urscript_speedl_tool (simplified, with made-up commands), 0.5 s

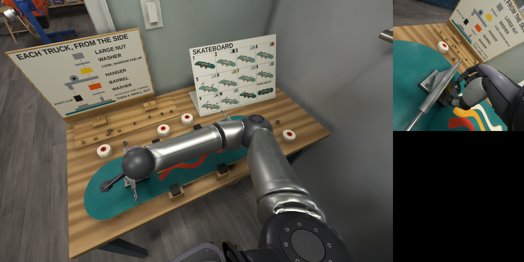R -194 526 264, -7 100 -2, -43 -1 90, 12, tips 14 22 91, 14 54 92, 5 38 53, -8 36 47. Base. Head -25 52. Camera 635, 0 79 62, 100 0 0

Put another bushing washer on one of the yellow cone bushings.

speedl(in_tool([0.000, 0.000, 0.000, 0.00, 0.00, 0.00]), a=5)
rq_move(196)
set_thumb([-0.001, -0.021, 0.005])
set_index([-0.004, 0.025, 0.007])
set_middle([0.000, 0.000, 0.000])
set_ring([0.000, 0.000, 0.000])
set_base([0.000, 0.000, 0.000])
set_head([0.00, 0.00])
